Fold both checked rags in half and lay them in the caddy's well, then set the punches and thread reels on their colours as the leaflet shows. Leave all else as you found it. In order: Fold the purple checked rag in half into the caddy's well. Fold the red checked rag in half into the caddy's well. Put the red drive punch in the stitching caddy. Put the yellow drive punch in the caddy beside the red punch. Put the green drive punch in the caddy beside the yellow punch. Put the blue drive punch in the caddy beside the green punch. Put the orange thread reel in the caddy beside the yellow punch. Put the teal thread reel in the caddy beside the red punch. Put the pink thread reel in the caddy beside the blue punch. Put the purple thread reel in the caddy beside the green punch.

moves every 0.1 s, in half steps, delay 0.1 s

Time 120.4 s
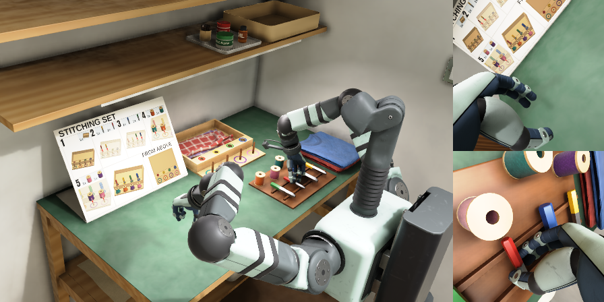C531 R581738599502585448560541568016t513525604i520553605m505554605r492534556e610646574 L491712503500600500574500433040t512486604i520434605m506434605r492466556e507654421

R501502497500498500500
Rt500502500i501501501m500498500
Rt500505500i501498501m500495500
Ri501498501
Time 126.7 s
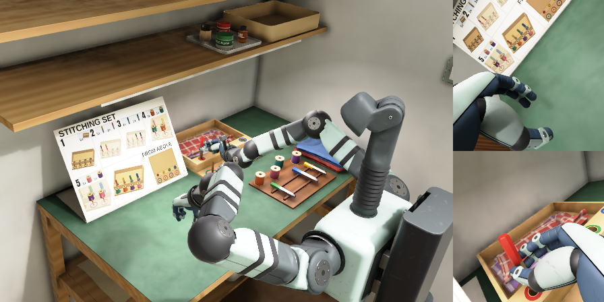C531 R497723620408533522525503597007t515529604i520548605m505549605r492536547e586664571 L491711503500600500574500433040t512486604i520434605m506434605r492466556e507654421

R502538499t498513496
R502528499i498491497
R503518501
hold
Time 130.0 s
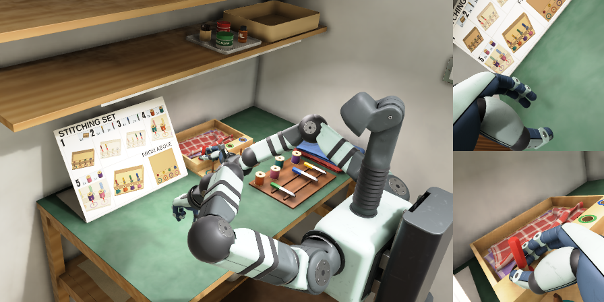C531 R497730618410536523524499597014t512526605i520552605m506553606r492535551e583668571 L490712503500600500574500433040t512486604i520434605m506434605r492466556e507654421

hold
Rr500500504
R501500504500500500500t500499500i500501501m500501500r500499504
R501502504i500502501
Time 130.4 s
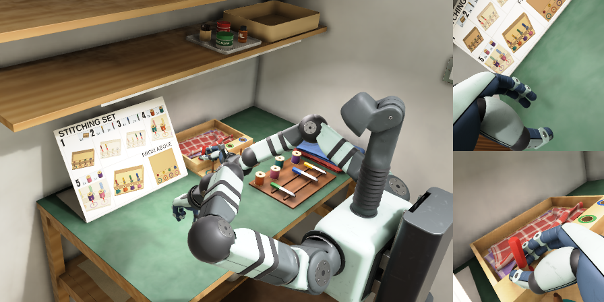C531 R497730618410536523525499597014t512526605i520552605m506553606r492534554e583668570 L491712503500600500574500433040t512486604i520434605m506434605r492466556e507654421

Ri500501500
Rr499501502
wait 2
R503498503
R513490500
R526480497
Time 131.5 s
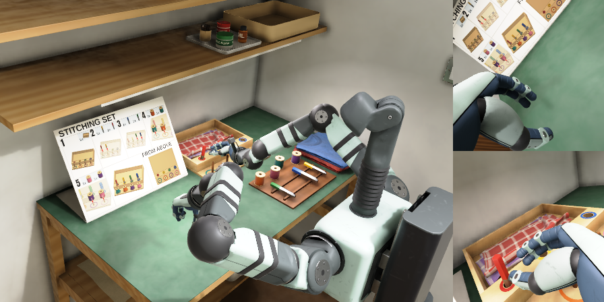C531 R508723617412541522525501597017t512524605i520554605m506554606r492534556e590659572 L491712503500600500574500433040t512486604i520434605m506434605r492466556e507654421

R577484506476502475500
R577484508475500473500
R579484508475500473500
R577486506477502472500
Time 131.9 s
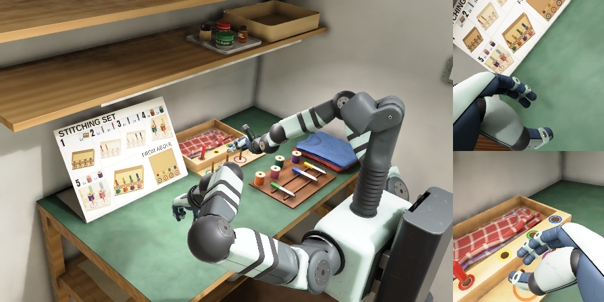C531 R524720618422560514527513595018t512524605i520555605m506554606r492534555e606648574 L491712503500600500574500433040t512486604i520434605m506434605r492466556e507654421

R577486506477502472500
R577488506475500473500
R577490508475500473500
R577490508475502473500
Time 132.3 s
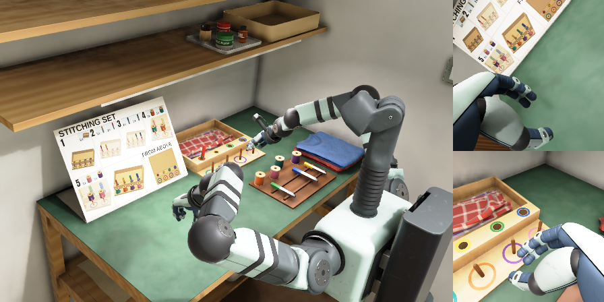C531 R542718620436577503532523592018t512524605i520555605m506554606r492534555e619642574 L491712503500600500574500433040t512486604i520434605m506434605r492466556e507654421

R575492509477502472500
R573494508477500472500
R575494509475500471500
R575496509475502473500
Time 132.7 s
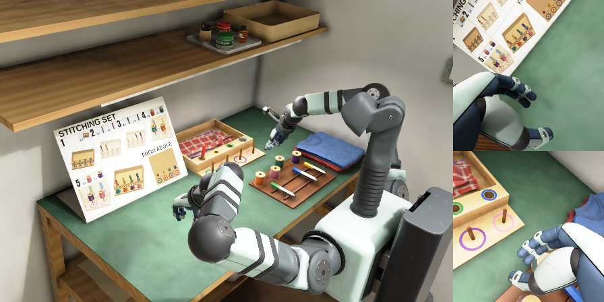C531 R558717621454588488539532587018t512524605i520555605m506554606r492534555e626640573 L491712503500600500574500433040t512486604i520434605m506434605r492466556e507654421

R575500509477502472500
R575502509477500472500
R575502507477500472500
R577504506477502472500
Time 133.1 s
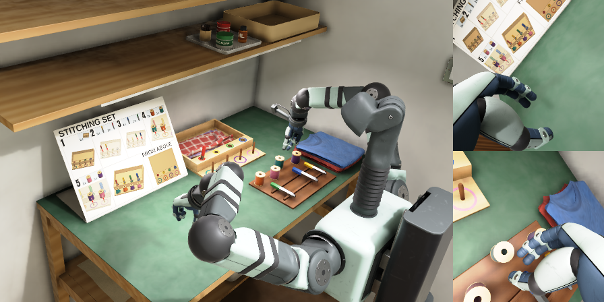C531 R576717623473592472547538580018t512524605i520555605m506554606r492534555e625639572 L491712503500600500574500433040t512486604i520434605m506434605r492466556e507654421

R575504507477502472500
R575504509477500472500
R574506510477500472500
R568510507478502474500
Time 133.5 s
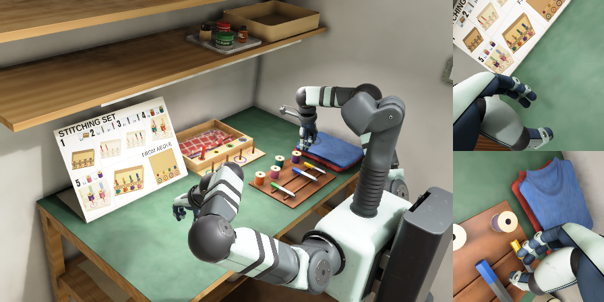C531 R593718625492590456556540573018t512524605i520555605m506554606r492534555e619640572 L491712503500600500574500433040t512486604i520434605m506434605r492466556e507654421

R546522505485500482500
R524534502493500492500
R510526499
hold
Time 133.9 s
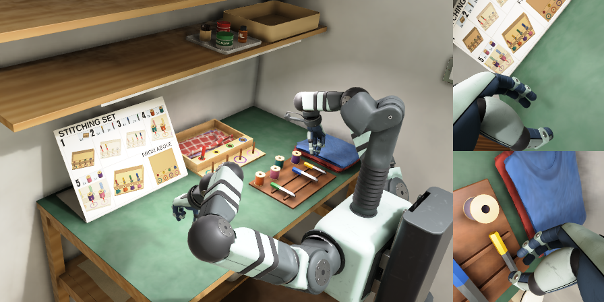C531 R601723625501585448561541568018t512524605i520555605m506554606r492534555e613644574 L491712503500600500574500433040t512486604i520434605m506434605r492466556e507654421

hold
hold
hold
hold
hold
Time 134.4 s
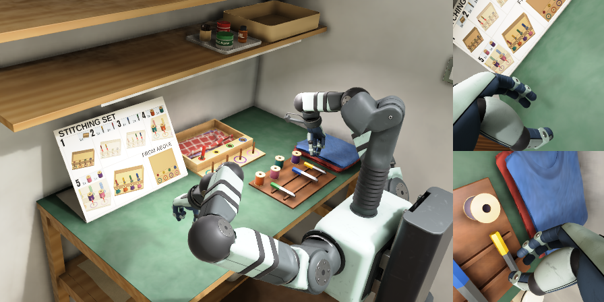C531 R601724625501585448561541568018t512524605i520555605m506554606r492534555e613645574 L491712503500600500574500433040t512486604i520434605m506434605r492466556e507654421

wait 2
R503510497
R508522497
R516538496499500498500
R518548496
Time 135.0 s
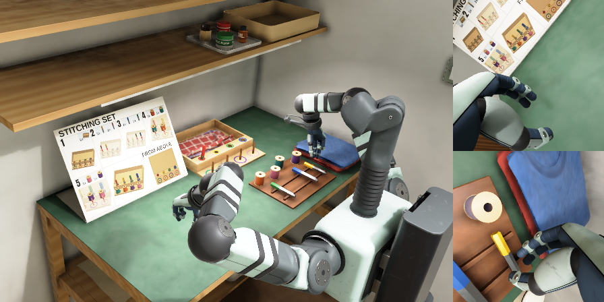C531 R602726625501585448561541568018t512524605i520555605m506554606r492534555e614645575 L491712503500600500574500433040t512486604i520434605m506434605r492466556e507654421

R512548498
R508540497
R504528499
R501518497
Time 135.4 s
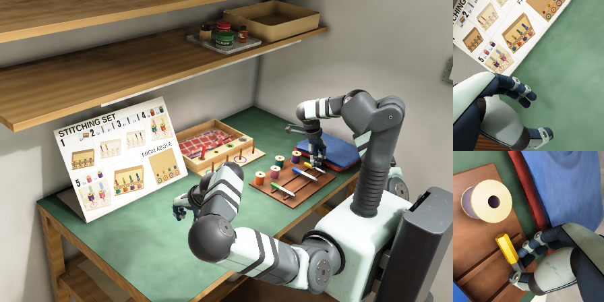C531 R604736625502585448561540568018t512524605i520555605m506554606r492534555e616648579 L491712503500600500574500433040t512486604i520434605m506434605r492466556e507654421

hold
R501502497
Rt500503500i500500501m500497500
Rt500506500i500497501m500494500
R501502497i500497501m500494500
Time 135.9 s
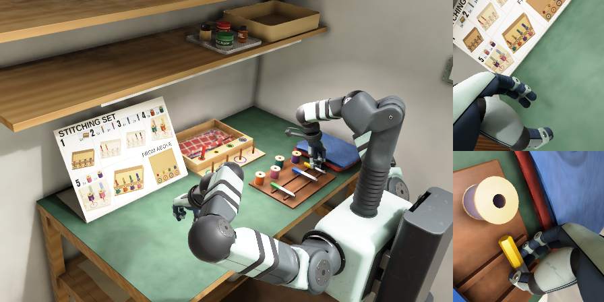C531 R605738625502585448561540568016t512524605i520553605m506554606r492534555e617649580 L491712503500600500574500433040t512486604i520434605m506434605r492466556e507654421

Rt500501500i500495500m500493499
Rt501503499i500499500m499498499
Rt501510497i500498499m499496498
Rt502517495i499496498m499495497r500500498
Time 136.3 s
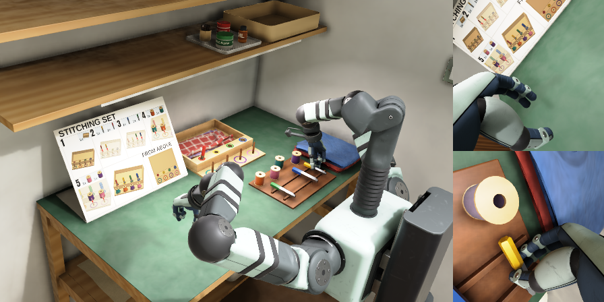C531 R605738625502585448561540568011t512525605i520548606m506549606r492534555e617650580 L491712503500600500574500433040t512486604i520434605m506434605r492466556e507654421

Rt502519493i499494497m500492496
Rt502518494r500500497
hold
Rm499492496r500500498
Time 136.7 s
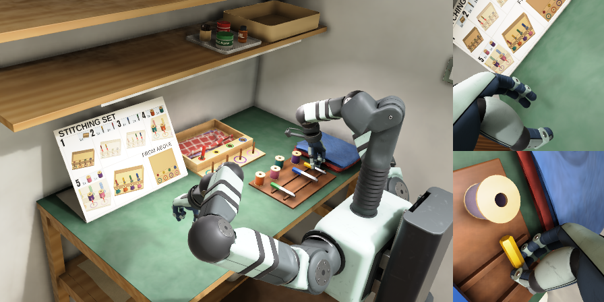C531 R604739624502585448561540568008t512528605i519549605m506549606r492534552e617650580 L491712503500600500574500433040t512486604i520434605m506434605r492466556e507654421

Rt502517494r500500498
Rt502514495i499495498m499493497r500500498
R502496499t502512496i500496499m499494498r500500498
R502482499504498505500r500500498
R499464498508498510500r500501498
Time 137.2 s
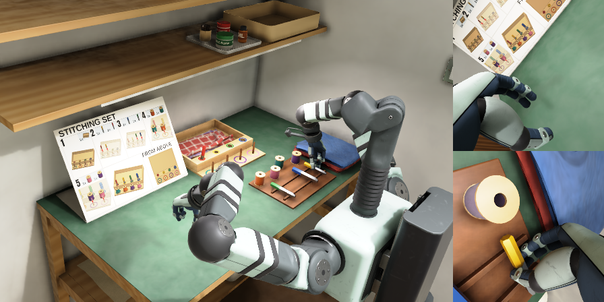C531 R604738625502585448561540568009t513528604i520549605m505549606r492534549e617649580 L491712503500600500574500433040t512486604i520434605m506434605r492466556e507654421

R492448496514500516500
R480440497518500521500i498494498m500493496
R457450498520498525500t501514496i498493498m500492496r499501499
R435468502522498526500t501515495i498492497
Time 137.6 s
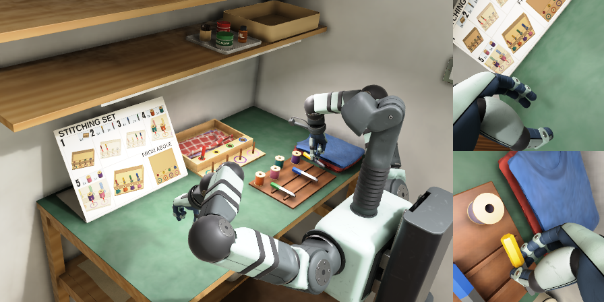C531 R601727625490590458555540574009t513528604i520550605m506549606r492535548e626642576 L491711503500600500574500433040t512486604i520434605m506434605r492466556e507654421

R425478504522500526500t501516494m499492496
R422480502523500528500r500501499
R420482503523500528500
R422482502523498528500
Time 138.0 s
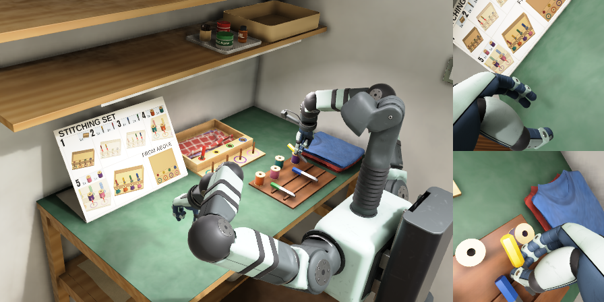C531 R583723626472592473546537580008t513528604i519549605m506549605r491536547e631640574 L490712503500600500574500433040t512486604i520434605m506434605r492466556e507654421

R422482502523498528500
R422482502523500528500
R422482502525500527500
R422482502525500527500
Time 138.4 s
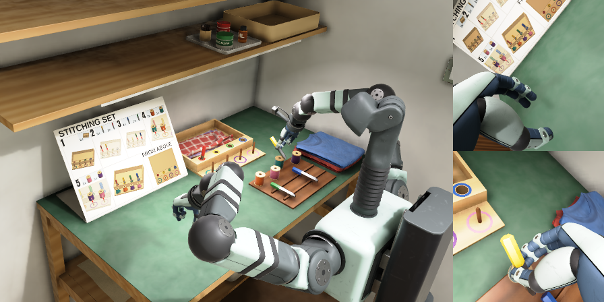C531 R565719628453588489538532587008t513528604i519549605m505549605r491536546e631641575 L491712503500600500574500433040t512486604i520434605m506434605r492466556e507654421

R422484502523498528500
R420484503523498530500
R423484504523500530500
R423482504525500527500
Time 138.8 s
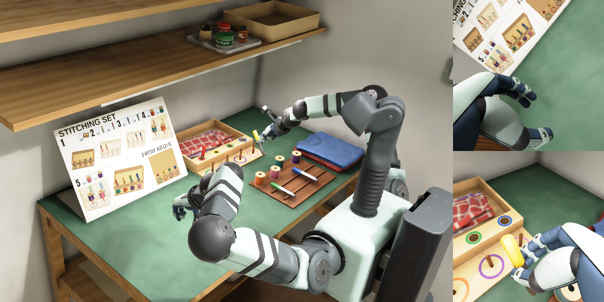C531 R547716629436576503532523592008t513528604i519549605m505549605r491536546e626642576 L491712503500600500574500433040t512486604i520434605m506434605r492466556e507654421

R420482503525498527500
R420484503523498528500
R423484504523500528500t500516495
R423486504525500527500
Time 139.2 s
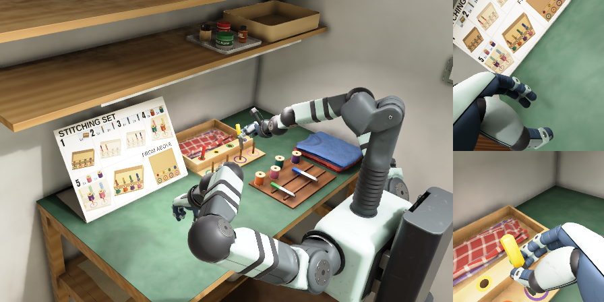C531 R528712630421560514527513595008t512528604i519549605m505549605r491536546e616645576 L491712503500600500574500433040t512486604i520434605m506434605r492466556e507654421

R425494506523498528500
R432502507520498527500
R448508508516500520500
R467512508511500513500
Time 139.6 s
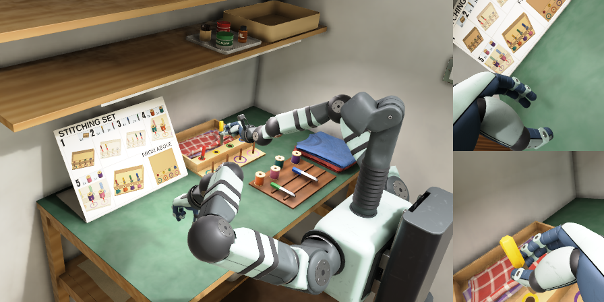C531 R512711632411541521525503597008t511528605i519549605m505549605r491536546e604653577 L490712503500600500574500433040t512486604i520434605m506434605r492466556e507654421

R486508503507500508500
hold
R504498499
R502498499
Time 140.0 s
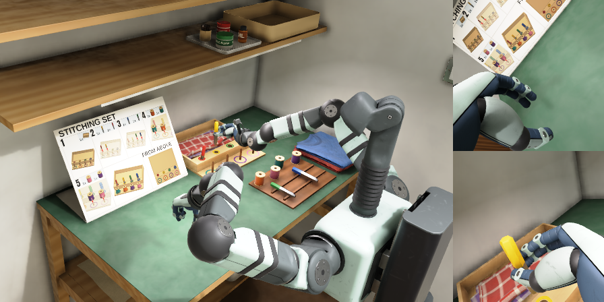C531 R509713633410536523525500597008t511528605i519549605m505549605r491536546e599657577 L491712503500600500574500433040t512486604i520434605m506434605r492466556e507654421

hold
R502500499
R504506499
R506516500498500501500
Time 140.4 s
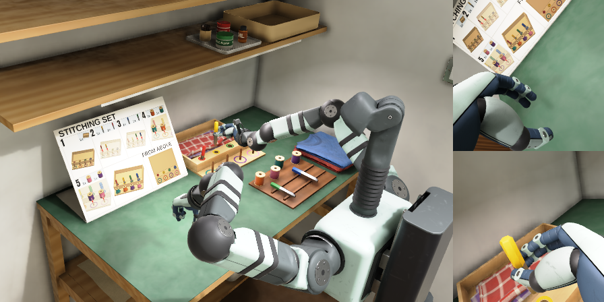C531 R508713633410536523525500597008t511528605i519549605m505549605r491536546e599657577 L490712503500600500574500433040t512486604i520434605m506434605r492466556e507654421

R507526502496500501500
R507536502497500503500
R506538500497500503500
R504538501
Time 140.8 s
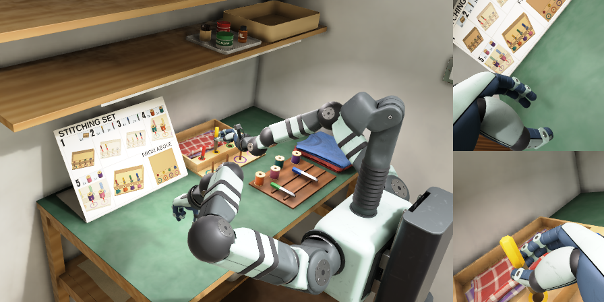C531 R509720633409535522525502597008t511528605i519549605m505549605r491536546e599660579 L490712503500600500574500433040t512486604i520434605m506434605r492466556e507654421

R504534501
R504532499
R502524499
R502518499
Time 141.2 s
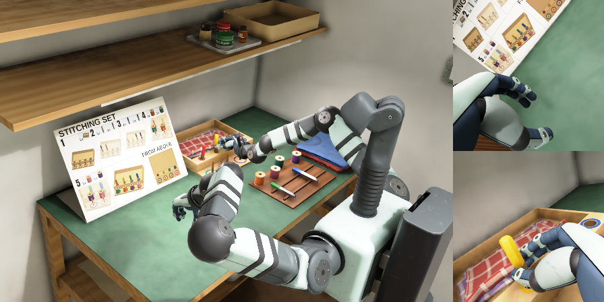C531 R510727633409535522525503597008t511528605i519549605m505549605r491536546e597664580 L491712503500600500574500433040t512486604i520434605m506434605r492466556e507654421

hold
R503502501t502517494m499493497
hold
hold
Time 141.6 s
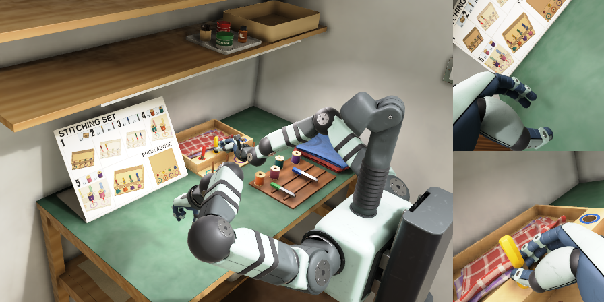C531 R510729633409535522525503597008t512528605i519549605m505549605r491536546e596666581 L491712503500600500574500433040t512486604i520434605m506434605r492466556e507654421

Rt501513496i500495498m500495498
R500500500t500504499i500498500m500498500
Rt500499500i500501500m500501500
R502500499
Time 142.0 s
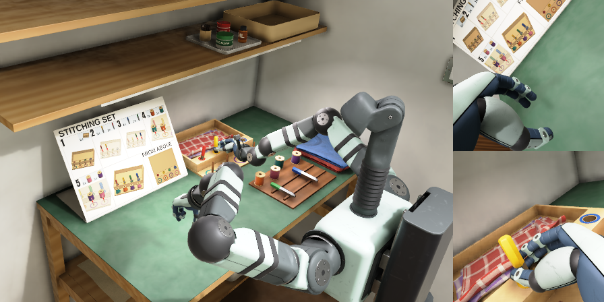C531 R510729633409535522525503597010t512527605i520550605m505549606r491536546e596666581 L491712503500600500574500433040t512486604i520434605m506434605r492466556e507654421

hold
R504496499t500499500i500501500m500501500
R514486497t500497500i500503500m500503500
R527476492t500496500i500504500m500504500
